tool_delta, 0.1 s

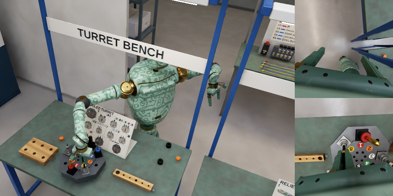R -303 1309 968, -1 100 0, -97 0 22, 9. L 593 1181 1476, 25 94 -21, -68 1 -74, 110. Base. Camera 1511, 4 63 78, 100 -7 0

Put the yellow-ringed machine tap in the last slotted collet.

R500500512500500500491 L500500500 B500500500
